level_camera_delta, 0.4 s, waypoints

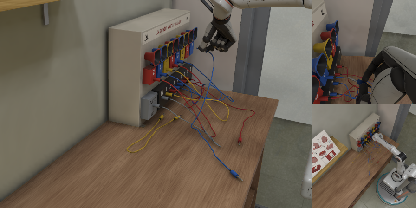R 223 416 1628, -40 89 20, 66 13 74, 0, tips 24 52 154, 26 79 157, 9 64 89, -14 61 80, -31 59 72. Base. Camera 684, 2 37 93, 100 -4 0

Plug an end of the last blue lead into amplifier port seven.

R571485629502483505500t502512495i502488494m500500500r500500500l501500501 B500500500
